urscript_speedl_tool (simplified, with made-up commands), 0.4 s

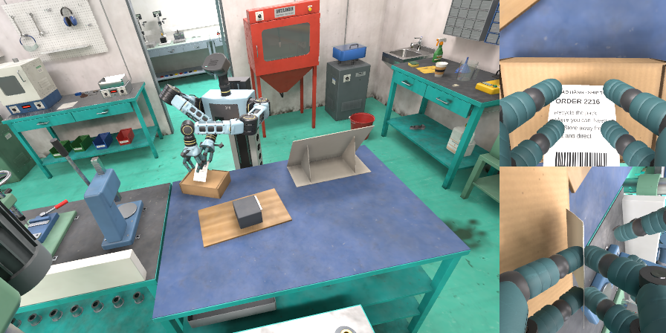R -359 783 1162, -29 50 -82, -16 -87 -47, 0, tips 18 -4 129, 19 6 130, -19 6 130, -19 -5 130. L -385 764 1089, -5 99 -16, -95 0 32, 29, tips 18 23 131, 19 -23 131, -19 -23 131, -19 23 131. Base. Camera 936, -8 58 81, 99 13 0

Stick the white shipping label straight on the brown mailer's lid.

right: speedl(in_tool([0.000, -0.026, 0.019, 0.00, 0.00, 0.00]), a=5)
right: rq_move(254)
right: set_thumb([0.000, 0.000, 0.000])
right: set_index([0.000, 0.000, 0.000])
right: set_middle([0.000, 0.000, 0.000])
right: set_ring([0.000, 0.000, 0.000])
left: speedl(in_tool([-0.001, 0.001, -0.001, 0.00, 0.00, 0.00]), a=5)
left: rq_move(188)
left: set_thumb([0.000, 0.000, 0.000])
left: set_index([0.000, 0.000, 0.000])
left: set_middle([0.000, 0.000, 0.000])
left: set_ring([0.000, 0.000, 0.000])
set_base([0.000, 0.000, 0.000])
